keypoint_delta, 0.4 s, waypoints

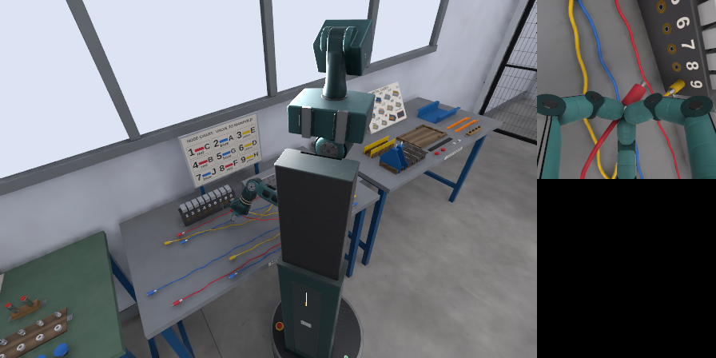R -249 950 958, -44 78 45, 36 -31 88, 3, tips 0 -12 137, 6 4 134, -9 5 137. Base. Camera 1030, -5 62 79, 100 8 0

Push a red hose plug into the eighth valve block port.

R469513526529494535534497522t500504498i499499499m505497496 B501500500
